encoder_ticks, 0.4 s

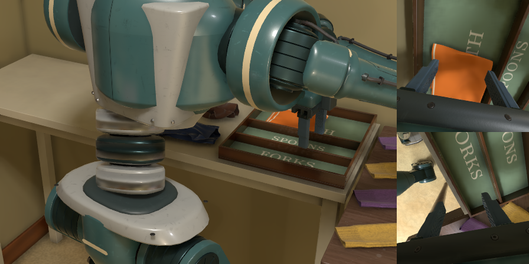R joints 63 46 -78 129 68 -96 -11, 338 -150 109, 5 -1 -100, 100 1 5, 63. L joints 81 -7 -103 40 95 -73 -33, 564 -39 62, 1 -5 -100, -98 -18 0, 80. Torso joints 377. Base. Camera -727 -658 719, 70 54 -46, 61 -79 1
2769,2571,1164,3515,2824,957,1926,63,2973,1970,877,2504,3132,1213,1675,80,377,0,0,2048

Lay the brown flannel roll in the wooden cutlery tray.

2775,2558,1167,3486,2830,959,1907,66,3008,2062,882,2648,3121,1195,1717,80,377,0,0,2048
